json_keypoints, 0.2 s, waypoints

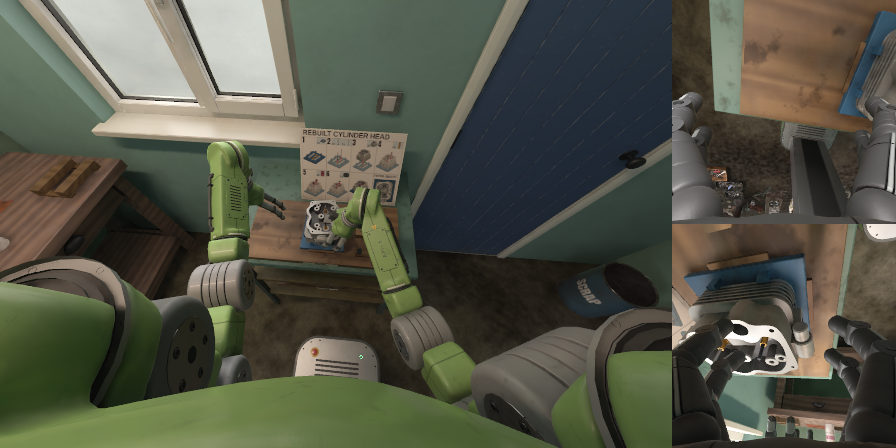R 485 48 139, 18 35 -92, -98 18 -13, 90, tips 18 -56 147, 18 50 147, -18 50 147, -18 -50 147. L 508 308 182, 3 1 -100, 16 -99 -1, 126, tips 19 83 142, 18 -82 141, -18 -82 142, -18 82 142. Base. Head 5 58. Camera 102 6 812, 53 5 -85, 9 -100 0
{"right": {"points": [462.6, 6.7, 249.5, 538.4, 38.7, 146.3, 431.2, 58.1, 132.1], "thumb": [18.4, -55.8, 147.0], "index": [18.4, 50.0, 146.6], "middle": [-18.4, 50.4, 146.7], "ring": [-18.4, -50.0, 146.6]}, "left": {"points": [504.4, 306.4, 301.5, 519.7, 235.7, 181.1, 497.0, 380.0, 182.1], "thumb": [18.7, 82.5, 141.7], "index": [18.4, -82.4, 141.5], "middle": [-18.4, -82.3, 141.8], "ring": [-18.4, 82.2, 141.7]}, "base": [0.0, 0.0, 0.000], "head": [0.089, 1.012]}

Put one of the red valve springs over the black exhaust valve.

{"right": {"points": [454.2, -36.9, 242.7, 512.2, 2.7, 134.7, 418.9, 5.1, 126.2], "thumb": [18.3, -48.8, 147.0], "index": [18.4, 38.0, 146.6], "middle": [-18.4, 38.4, 146.7], "ring": [-18.4, -38.0, 146.6]}, "left": {"points": [504.3, 306.6, 301.2, 519.6, 236.0, 180.8, 496.8, 380.3, 181.9], "thumb": [18.3, 81.6, 142.3], "index": [18.4, -82.4, 141.9], "middle": [-18.4, -82.8, 141.0], "ring": [-18.4, 82.5, 141.7]}, "base": [-0.2, 0.1, 0.000], "head": [0.090, 1.012]}
